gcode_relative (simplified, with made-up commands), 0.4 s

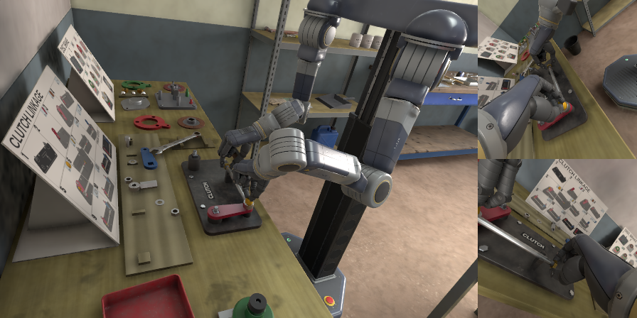R 433 -4 44, 33 0 -94, 94 -2 33, 6, tips 15 30 124, 16 58 125, 6 44 72, -10 40 64, -21 40 58. L 434 183 71, 1 -2 -100, 2 100 -2, 0, tips 15 -41 123, 24 -56 126, 6 -54 122, -10 -41 60, -22 -41 54. Base. Camera 743 694 527, -38 -77 -51, -92 36 15

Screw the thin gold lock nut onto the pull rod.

T1 G91 G1 X2.5 Y-0.1 Z-0.7 A0.4 B24.4 C0.0 S0.0
T1 M100 (thumb) 0.1 1.8 -0.7
T1 M100 (index) 0.4 -2.1 -0.9
T1 M100 (middle) 0.0 0.2 -4.1
T1 M100 (ring) 0.1 -0.3 -3.8
T1 M100 (little) 0.7 0.1 -1.5
T2 G91 G1 X0.0 Y0.0 Z0.0 A0.0 B0.0 C0.0 S0.3
